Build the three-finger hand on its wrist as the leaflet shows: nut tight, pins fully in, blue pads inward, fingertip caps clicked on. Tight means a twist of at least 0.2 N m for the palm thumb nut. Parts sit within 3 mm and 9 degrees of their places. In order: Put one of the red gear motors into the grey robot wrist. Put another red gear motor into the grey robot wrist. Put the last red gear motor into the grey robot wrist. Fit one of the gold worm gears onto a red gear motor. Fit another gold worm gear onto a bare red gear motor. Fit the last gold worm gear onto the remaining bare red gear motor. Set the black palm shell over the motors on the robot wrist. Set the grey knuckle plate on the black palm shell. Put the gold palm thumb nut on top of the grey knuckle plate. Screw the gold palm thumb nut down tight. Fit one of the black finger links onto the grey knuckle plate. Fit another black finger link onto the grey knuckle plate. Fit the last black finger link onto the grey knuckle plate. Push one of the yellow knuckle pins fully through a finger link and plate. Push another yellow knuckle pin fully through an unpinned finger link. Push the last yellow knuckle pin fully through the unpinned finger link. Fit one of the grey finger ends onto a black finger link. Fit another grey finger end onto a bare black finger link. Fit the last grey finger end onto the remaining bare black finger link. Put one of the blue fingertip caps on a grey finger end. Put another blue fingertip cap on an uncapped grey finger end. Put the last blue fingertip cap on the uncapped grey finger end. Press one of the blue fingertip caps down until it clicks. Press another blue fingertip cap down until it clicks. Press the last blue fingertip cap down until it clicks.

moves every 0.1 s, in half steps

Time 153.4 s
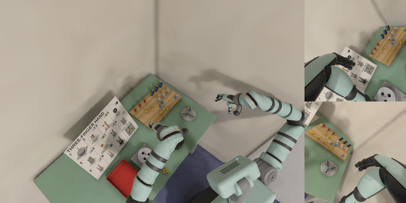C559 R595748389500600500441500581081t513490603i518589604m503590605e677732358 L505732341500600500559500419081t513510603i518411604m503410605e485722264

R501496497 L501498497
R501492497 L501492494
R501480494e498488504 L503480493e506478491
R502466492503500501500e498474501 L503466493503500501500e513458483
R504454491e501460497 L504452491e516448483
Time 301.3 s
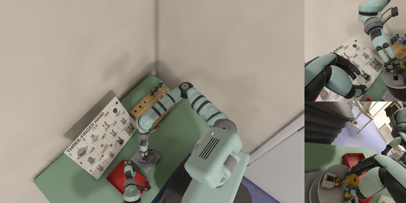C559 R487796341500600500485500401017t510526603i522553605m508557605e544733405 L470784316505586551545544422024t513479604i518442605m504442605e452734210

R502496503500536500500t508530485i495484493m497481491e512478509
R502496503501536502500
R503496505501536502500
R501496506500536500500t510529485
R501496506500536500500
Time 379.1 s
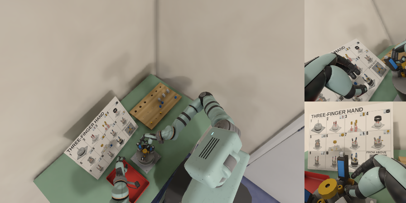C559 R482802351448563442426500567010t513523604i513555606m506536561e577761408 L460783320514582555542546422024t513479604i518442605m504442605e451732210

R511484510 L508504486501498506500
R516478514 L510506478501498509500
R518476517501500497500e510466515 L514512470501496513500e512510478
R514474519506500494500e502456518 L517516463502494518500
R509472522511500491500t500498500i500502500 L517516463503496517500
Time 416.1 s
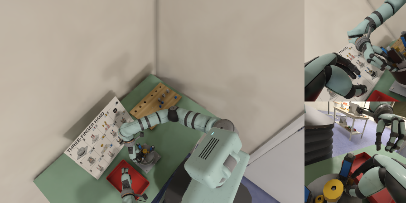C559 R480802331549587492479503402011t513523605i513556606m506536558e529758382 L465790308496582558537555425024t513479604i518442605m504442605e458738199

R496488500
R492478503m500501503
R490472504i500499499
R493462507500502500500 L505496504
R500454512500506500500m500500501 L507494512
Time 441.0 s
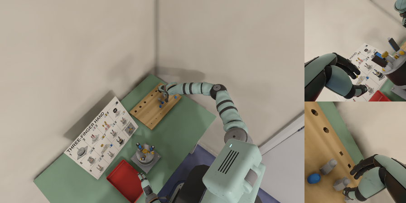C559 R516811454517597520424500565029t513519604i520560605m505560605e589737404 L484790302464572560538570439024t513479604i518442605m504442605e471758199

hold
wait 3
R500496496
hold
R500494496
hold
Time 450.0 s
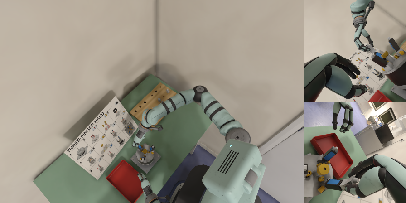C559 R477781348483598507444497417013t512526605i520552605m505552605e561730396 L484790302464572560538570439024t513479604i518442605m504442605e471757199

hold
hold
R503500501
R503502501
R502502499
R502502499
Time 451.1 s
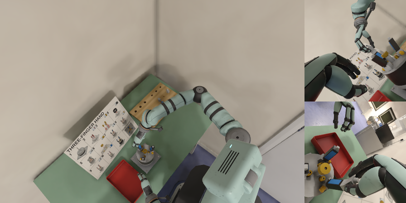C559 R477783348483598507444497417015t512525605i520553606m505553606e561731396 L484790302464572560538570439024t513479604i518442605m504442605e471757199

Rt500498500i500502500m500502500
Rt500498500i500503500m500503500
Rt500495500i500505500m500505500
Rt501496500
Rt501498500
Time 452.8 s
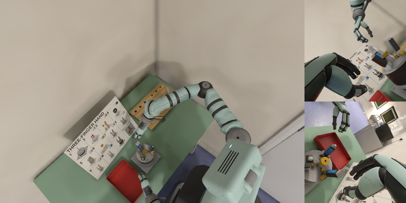C559 R482772359484598512444501417026t513520605i520559606m505558606e568725400 L484790302464572560538570439024t513479604i518442605m504442605e471757199

R540508591517500497500
R540514591518500496500e541492512
R542518590518500496500e537492510
R539520589518500496500e539496509
R539522589520500495500
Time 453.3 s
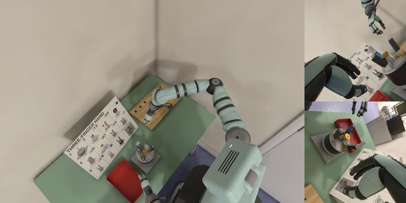C559 R493777385487595527444516419026t513520605i520559606m505558606e581723403 L484790302464572560538570439024t513479604i518442605m504442605e471757199

R539524589520500495500
R539524589521500496500
R539526586521500496500
R538528584520500497500
R538528587520500497500
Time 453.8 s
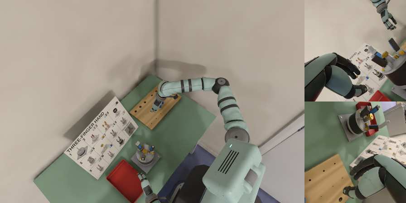C559 R503784411491589545446533423026t513520605i520559606m505558606e589725405 L484790302464572560538570439024t513479604i518442605m504442605e471757199

R539530586521500496500
R539532586521500496500
R537532586520500497500e512510500
R537532586520500497500
R538534584520500497500
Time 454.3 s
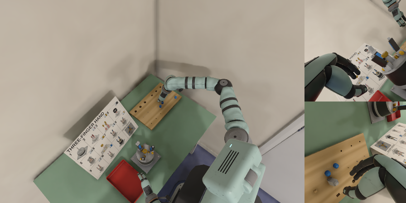C559 R514794437493580560447548430026t513520605i520559606m505558606e593728405 L484790302464572560538570439024t513479604i518442605m504442605e471758199

R537536583518500498500
R536538581518500498500
R532538574516500499500
R527536563512500500500
R519532545
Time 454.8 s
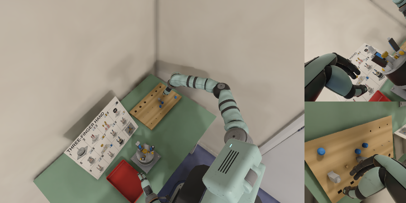C559 R523805459494571570448558437026t513520605i520559606m505558606e592736404 L484790302464572560538570439024t513479604i518442605m504442605e471758199

R511528526
R505520511
R501514502
R501510497
R503508501i502505501
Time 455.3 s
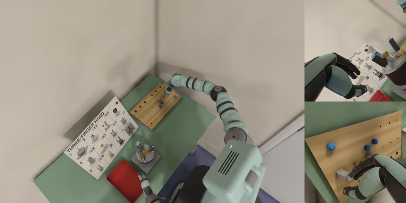C559 R525810462494570571448558438023t513520605i519553604m505558606e590741404 L484790302464572560538570439024t513479604i518442605m504442605e471758199

Ri502507501
Ri502509502
Ri502510502
Ri503511502
R501506502i503512502
Ri503513502
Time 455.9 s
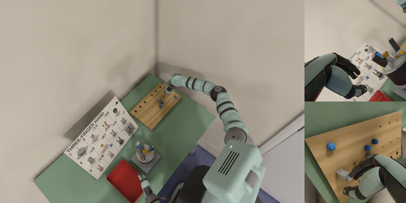C559 R524810462494570571448558438023t513520605i519553604m505558606e589741404 L484790302464572560538570439024t513479604i518442605m504442605e471758200

R503508501i503514503
R504516502502500499500i503515503
R505526504i503516503
R505534504i504519503
R507540507t500502499i504520503m500498499
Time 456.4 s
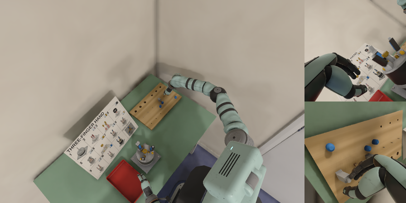C559 R524811462494570571448559438020t513520605i518548603m505558606e589742403 L484790301464571560538570440024t513479604i518442605m504442605e471758200

R508542509i505523504
R510540513t500502500
R511538514i506530506
Rt500502500i505522508m500498500
Rt500506500i503513508m500496500
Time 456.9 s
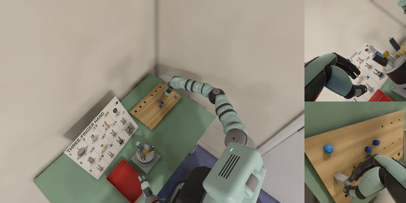C559 R523813461494570571447558438013t513522605i518540598m505556605e587744403 L484790301464571560538570440024t513479604i518442605m504442605e471758200

R514534515t500501500i502511507m500496500
Ri503511507m500496500
Ri503517507m500496500
R517528520m500496500
Ri503518508m500496500
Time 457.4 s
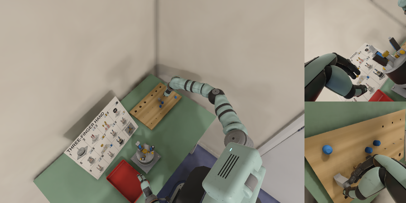C559 R523814460494570572448559438011t512519605i517535597m505550605e587744403 L483790301464571560538570440024t513479604i518442605m504442605e471758200

Rm500495500
Rm500495500
Rm500495500
Rt501508499m500500499
Rt501513497i502515508m500499498
Rt502518495i502513507m500497497
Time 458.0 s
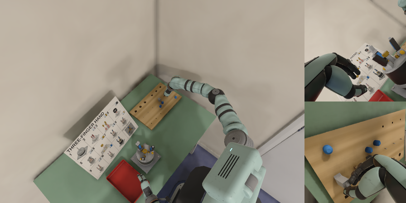C559 R523814460494569572448559438006t511521605i517536597m505543603e587744403 L484790301464571560538570440024t513479604i518442605m504442605e471758200

Rt502519495i502512507
Rt502515496i502513507m500499499
Rt502510498i502514507m500500501
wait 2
R516524518
R516518518
R516510518
R516500514499500498500m500499499e502488503
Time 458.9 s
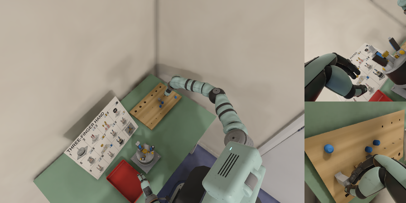C559 R524813461494570571448559438005t512525604i518540599m506546606e588743403 L483790301464571560538570439024t513479604i518442605m504442605e471758200

R509484504499502498500
R502472487500506500500
R491462463500516500500
R483456442500526500500t500503500i501500501m500497499
R478458434500532500500t500504499i500498500m500497499
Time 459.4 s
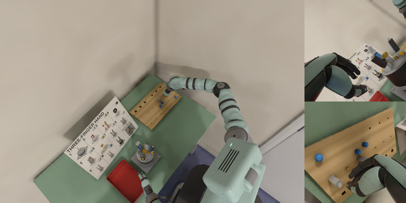C559 R522805453505570571439559447001t513532603i520549604m505543604e592734405 L484790303464572560538570439024t513479604i518442605m504442605e471757200

R476462430500536500500t500500502i501499501m500498501
R478468434498538501500t500499502i500498501 L501498497
R478474438498536501500t500500502i500498501
R478476438498536501500t500504500i500496500
R486482455498528501500t500505500i500495500
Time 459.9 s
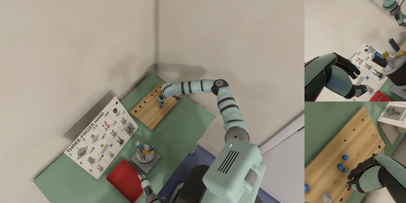C559 R516797436528570566425558470000t513534605i520546605m505542605e589728405 L484790302464572560538570439024t513479604i518442605m504442605e471757199

R495490480t500503499i500498500m500499500
Rt500508497i499497498m499496498
Rt500509497i499496498
R502496499t500504499i500499500m500498499
R504494502t500499500i500502501m501502500
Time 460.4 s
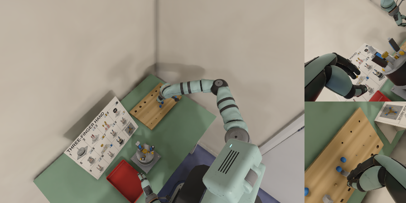C559 R516797435530570564424558471000t513536604i520544605m505542605e588727405 L484790302464572560538570439024t513479604i518442605m504442605e471757199

R505490508500498500500t500491500i501509500m501510500
R506492517500492500500t500485500i501512500m501516500
R510496527500488500500t499486500i500512500m500514500
R516502537501482502500
R519506545503478501500t500496500
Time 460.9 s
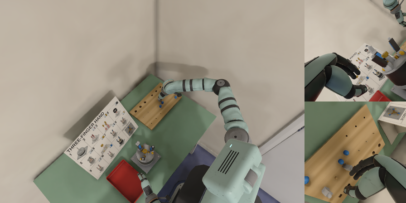C559 R519796443522570568428558463024t512521604i520558605m506558605e590727405 L484790302464572560538570439024t513479604i518442605m504442605e471757199

R520510547502474499500
R520514547500470500500
R519518549500468500500
R519520549500468500500
R519524545501472502500
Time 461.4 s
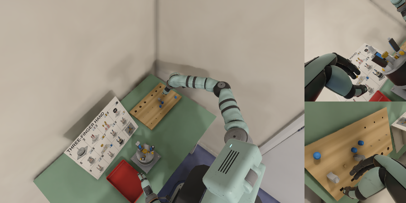C559 R523802457502571571441558444026t513520604i520558605m506559605e592733405 L484790302464572560538570439024t513479604i518442605m504442605e471757199

R517528539503476501500
R511530526502482499500
R507530515502490499500
R503522505
R503514498500498500500
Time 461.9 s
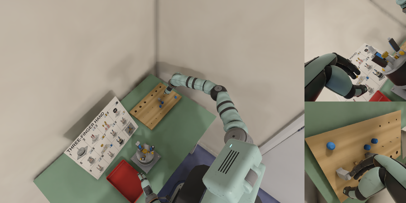C559 R525810463494570571448558438024t513520604i519555605m506559605e590740404 L484790302464572560538570439024t513479604i518442605m504442605e471757199

R503510498
R503508501502500499500i501506501
Ri502508502
Ri502509502
Ri503511502
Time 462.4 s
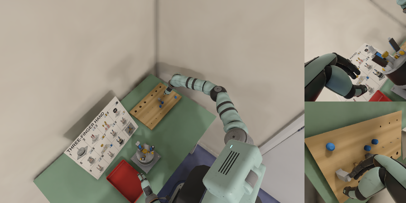C559 R524810462494570571448558438023t513520604i519552604m506559605e589741403 L484790302464572560538570439024t513479604i518442605m504442605e471757199

Ri503512502
Ri503513503
Ri503514503
Ri503515503
R507514503i503515502
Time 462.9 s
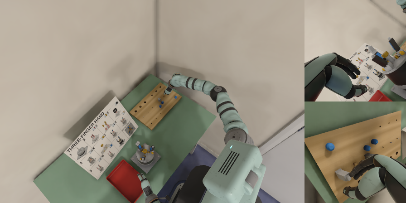C559 R524810462494570571448558438024t513520604i519554604m506559605e589741403 L484790302464572560538570439024t513479604i518442605m504442605e471757199

R508524505501498497500i503516502
R510532505i504518502
R511540507501498497500t500502500i503514503m500498500
R511542510t500504499i502509503
R515540512t500508498i502509504m499496499
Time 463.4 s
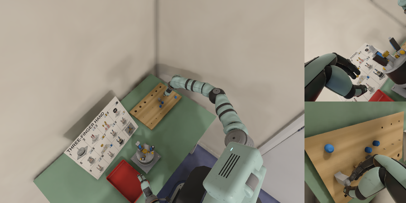C559 R523813461492570571449558437014t513523604i518541598m506557605e588743403 L483790301464571560538570440024t513479604i518442605m504442605e471757200

R516534514t501509498i502510505m499496499
R517532516
Rt501508499i502514507
hold
Rt502510498i502514508
hold
Rt502512497i502513507m500499499
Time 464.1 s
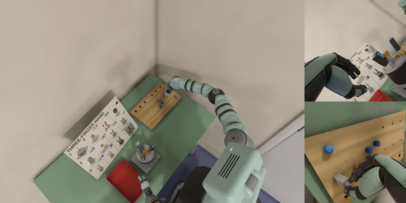C559 R523814461493570571449559437011t512522604i517538597m505553604e587744403 L484790301464571560538570440024t513479604i518442605m504442605e471758200

R521528518
Rt502513497i502513507m500498499
R518524517t502509498i502515507m500501500
R518518517t502506499i502516508m500502501
R518510517
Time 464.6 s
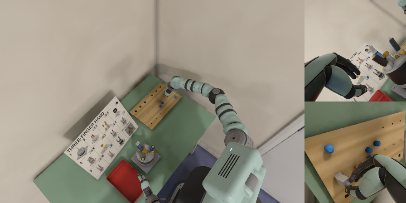C559 R523813461493570571449559437009t511524604i517539598m505553604e588744403 L484790301464571560538570439024t513479604i518442605m504442605e471758200

R518500514
R512488504
R505474490500504500500i502510504e516468507
R492464468498516501500t501503500i501503502m500498500
R483456447500526500500t501503500i501499500m500497500
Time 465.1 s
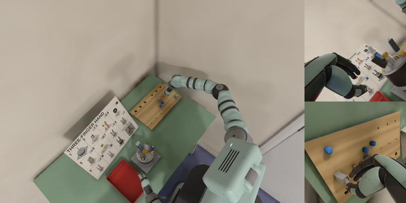C559 R524808459497570571446558440011t513529603i519552605m505554604e592737404 L484790303464572560538570439024t513479604i518442605m504442605e471757200

R480458434500532500500t501504499i500497499 L500498493
R477460429500536500500t500499501i501498500m501499501
R477466432498538501500t499500502i500498501m501497501
R480476442498534501500
R490486469498518501500t500503500i500497500m500495500
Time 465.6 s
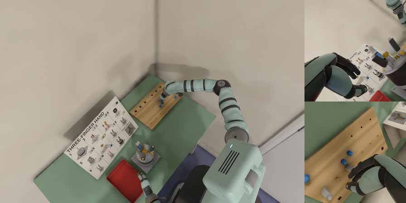C559 R519799441520570569429558461006t513531605i520549605m506550605e591728405 L484790302464572560538570439024t513479604i518442605m504442605e471757199

R499494491498506501500t500505500i500495500m500495500
Rt500505500m500495500
Rt500504500i500495500m500495500
R502494499t500493500i500506500m500506500
R502490503500498500500t500487500i500513501m500513500
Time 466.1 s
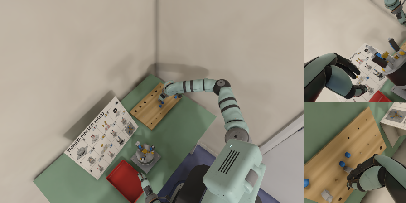C559 R519798440521571567428558462000t513534605i520545605m506545606e591728405 L484790302464572560538570439024t513479604i518442605m504442605e471757199

R506490513500494500500t500486500i500515501m500514500
R509494522500490500500i500509500
R513498532500486500500i500503499
R516504542503480501500
R520510547502474499500
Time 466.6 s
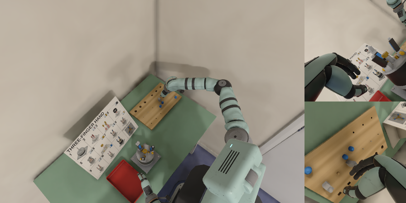C559 R521798448513570570433558454025t513521605i520558605m506559606e593729405 L484790302464572560538570439024t513479604i518442605m504442605e471757199

R519516549500470500500
R519522549501470502500
R516528544502474499500
R511530533502478499500
R507530519503484501500
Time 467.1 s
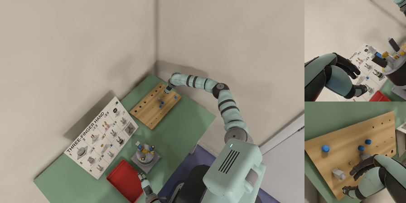C559 R524806461495571570447558438026t513520605i520558605m506559606e591737404 L484790302464572560538570439024t513479604i518442605m504442605e471757199

R507528507
R503518501502498499500
R501510497
R501508497i501504501
R503506501500500500500i501506502
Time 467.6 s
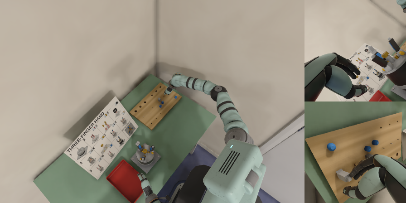C559 R525810462493570571449559437023t513520605i519553604m506559606e590740403 L484790302464572560538570439024t513479604i518442605m504442605e471757199

Ri501508502
Ri501510502
R503504501i502511502
Ri502512502
Ri502513502
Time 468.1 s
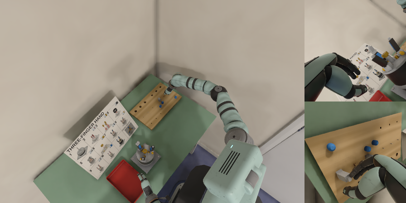C559 R525810462493570571449558437023t513520605i519553604m506559606e590740403 L484790302464572560538570439024t513479604i518442605m504442605e471757199

Ri503514502
Ri503514502
Ri503515502
Ri503515502
R505512504i503516502
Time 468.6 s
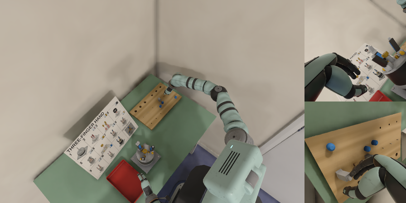C559 R524810462493570571449558437024t513520605i519555604m506559606e590740403 L484790302464572560538570439024t513479604i518442605m504442605e471757199

R505520504502502499500
R504530507501504497500i504517503
R505538508i504519503
R507540512t500504499i502510503m500498499
R510542515t500502500i502511504m500497500
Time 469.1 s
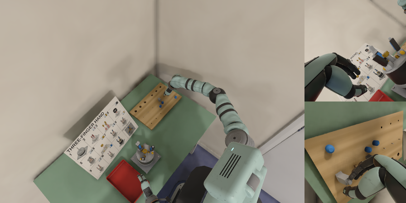C559 R524812461494570571448559438018t513521605i518544601m506558605e588743403 L484790301464571560538570440024t513479604i518442605m504442605e471757200

R507536515i503516505
R508530516i503519507
R509528518t500506500i503518508m500495500
Rt500502500i503518508m500494500
Ri503519509m500494500
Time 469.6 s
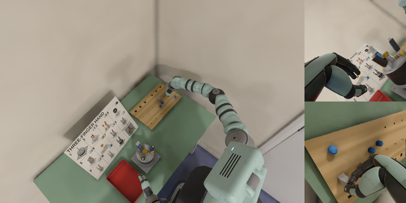C559 R525815462494570571448559438006t513525605i517534596m506552606e587744402 L484790301464571560538570439024t513479604i518442605m504442605e471757200

R502520511m500494500
Rt500505499i503519510m499498499
Rt501510498i503518510m499496498
Rt501515496i503517510m499495497
Rt501516495i502516509m500494497
Rt501516495i502515509m500493497
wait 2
Rt501508498i501507505m500496499
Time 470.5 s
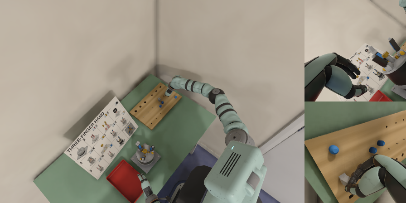C559 R525815462494570571448559438002t512526605i517532595m506550605e587744402 L484790301464571560538570439024t513479604i518442605m504442605e471757200

Rt500501500i500501500m499500500
Rt500499500m500501500
Rt500499500i500504502m500503500
Rt500500499i500506504m500503500
Rt501500499i500509506m500504500
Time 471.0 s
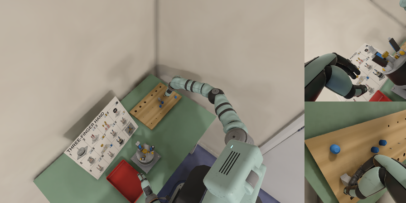C559 R525817463495570571449559438006t512521605i517527590m505552605e587745402 L484790302464572560538570439024t513479604i518442605m504442605e471757199

Rt501498499i501522511m500507500
Ri502528514
Ri504534515
Ri507541514
Ri508545513
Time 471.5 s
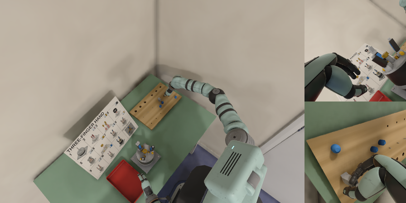C559 R526815463494570572448559438014t513520604i517534593m505559605e587744402 L484790301464571560538570439024t513479604i518442605m504442605e471757199

Ri510554510
R498514504i510555508
R498512504i510555507
R498510504i509554505
R496504505m500497500
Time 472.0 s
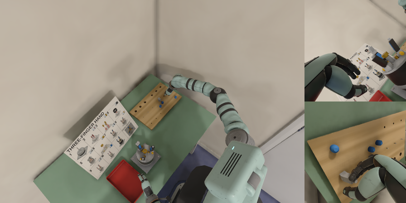C559 R526812462494570571448559438022t513519604i519545600m505563606e588743403 L484790301464571560538570439024t513479604i518442605m504442605e471757199

R496502505t500501500i508550502m500496499
R493504504i507546500m500494498
R493506504i505542500m500492498
R496510505m500492498
Ri504538498m499491497
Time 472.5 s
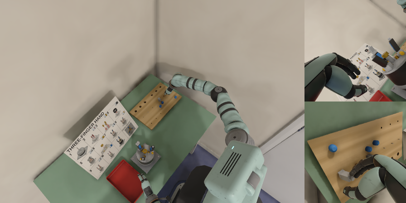C559 R526810462494570571449559438027t513520604i520556604m506564607e589741403 L484790301464571560538570439024t513479604i518442605m504442605e471757199

R494514506i503537498m499489497 L499498506
hold
hold
R495516508500502500500i503536497
hold
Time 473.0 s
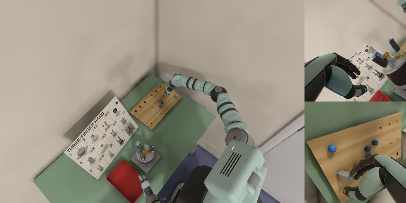C559 R526810462495570571448559438026t513520604i520558605m505559605e589741403 L484790301464571560538570439024t513479604i518442605m504442605e471757199

Ri502535497
R495520508m501494498
R496528509
R496534509
R497542511
R496544512i502511502m500499500
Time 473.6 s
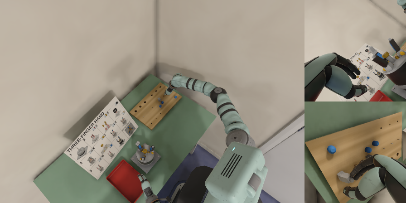C559 R525811461494570571448558438022t513520604i518555603m506556604e588742403 L484790300464571560538570440024t513479604i518442605m504442605e471757200

R498546515t500503499i502507502
R499542517t500507499i502506503m500499500
Rt500508499i502510505m500502502
R504526518t500508499i502514508m500498500
Rt501508498m500498499
